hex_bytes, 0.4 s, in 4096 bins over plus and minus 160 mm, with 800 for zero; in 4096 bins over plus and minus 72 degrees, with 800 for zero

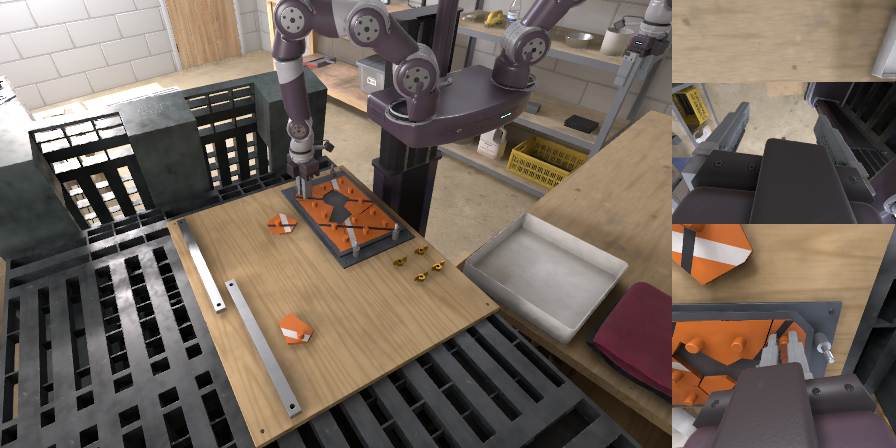R -105 730 1003, 0 100 0, -64 0 76, 15. L 872 465 1195, 0 100 0, -87 0 -50, 94. Base. Camera 1672, -1 65 76, 100 1 0

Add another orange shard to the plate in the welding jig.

7FE8098038027FC7FEFF3800800800800800800000800800800
